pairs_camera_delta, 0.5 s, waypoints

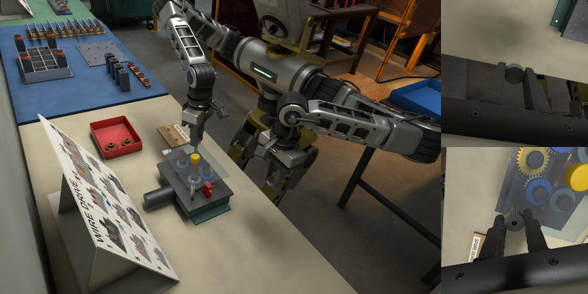R -73 -22 931, -11 78 61, -42 52 -74, 25. L 131 83 777, -10 78 62, -54 -57 62, 25. Base. Camera 1517, 10 -78 -62

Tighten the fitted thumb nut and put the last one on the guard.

R: position x=+0 y=+2 z=+2 rotation rx=+2.7 ry=-17.9 rz=-14.0 grip=+15 | L: position x=+0 y=+0 z=+0 rotation rx=+1.9 ry=-15.2 rz=-12.1 grip=-6 | base forward=+0 left=+0 turn_left=+0.0
